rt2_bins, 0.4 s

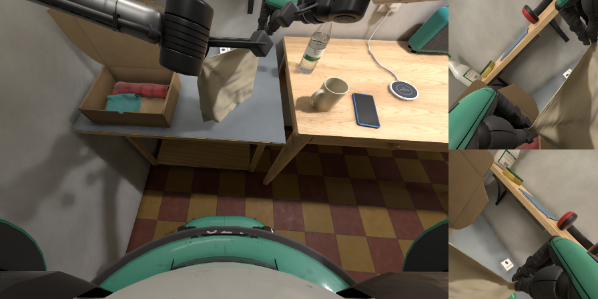R 599 -101 281, 34 18 -93, 80 47 38, 0, tips 13 45 125, 22 51 126, 4 51 127, -13 47 122, -28 49 110. L 490 69 284, 33 16 -93, -93 -8 -35, 0, tips 15 -42 126, 22 -52 126, 6 -47 126, -13 -47 122, -27 -49 110. Base. Head 0 55. Camera 129 0 542, 45 0 -89, 0 -100 0

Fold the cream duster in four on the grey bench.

0 134 124 125 124 126 145 255 128 128 128 128 128 128 128 128 128 128 128 128 128 128 128 114 108 126 128 129 147 255 128 128 128 128 128 128 128 128 128 128 128 128 128 128 128 128 128 128 128 128
